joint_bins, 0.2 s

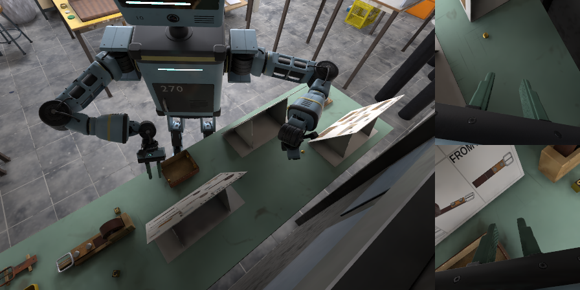R joints 93 38 -115 131 23 -78 -78, 407 -125 924, 63 9 -77, 15 -99 1, 31. L joints 95 81 -95 119 70 -103 -58, 320 498 983, -17 41 -90, 98 -5 -21, 40. Torso joints 500. Base. Camera 818 120 1795, -55 3 -83, 1 100 3

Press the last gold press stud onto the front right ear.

128 128 128 128 128 128 128 72 115 132 120 118 118 128 161 93 128 128 128 128
